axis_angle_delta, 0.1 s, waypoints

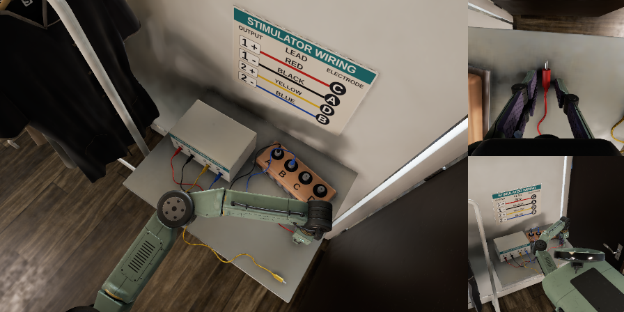R 712 -379 20, 0 0 -100, -100 8 0, 28. Base. Camera 441 -267 1020, 39 19 -90, 44 -90 0

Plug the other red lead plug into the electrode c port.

position: 0.0 0.0 0.1; gripper: 0.0
base: 0.0 -0.1 0.0
